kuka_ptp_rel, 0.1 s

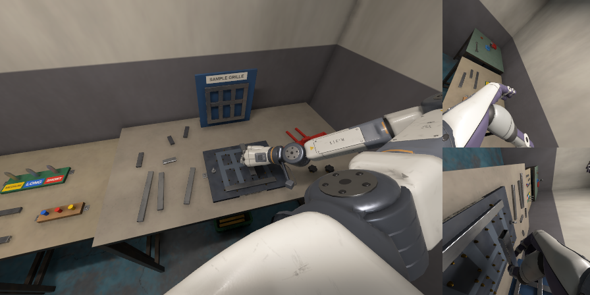R joints 46 99 -95 126 -56 -15 69, 400 -402 88, 64 -31 -70, 43 90 0, 9, tips 15 30 124, 16 63 125, 7 45 63, -10 43 56, -22 42 51. L joints 44 26 -22 135 2 -97 130, 572 183 463, 85 -51 -10, -49 -85 20, 96, tips 15 12 123, 21 -106 124, 4 -106 125, -13 -107 122, -28 -104 102. Torso joints 783. Base. Head -37 48. Camera 113 -47 643, 54 -40 -74, -60 -80 0

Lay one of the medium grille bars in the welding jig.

R: PTP_REL {A1 6.83, A2 1.23, A3 -6.24, A4 -1.46, A5 -12.78, A6 2.05, A7 11.62}
R: GRIP(0.0)
L: PTP_REL {A1 -0.18, A2 0.04, A3 -0.04, A4 0.10, A5 -0.10, A6 0.08, A7 0.06}
SET_torso({t1 1.0})
